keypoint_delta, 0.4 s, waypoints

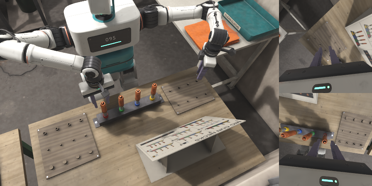R -148 809 437, 0 100 0, -91 0 -42, 45. L 340 823 620, 0 100 0, -13 0 -99, 29. Base. Camera 991, 3 85 52, 100 -3 0

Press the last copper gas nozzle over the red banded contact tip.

R441462462500500500500500500 L500500500 B500500500
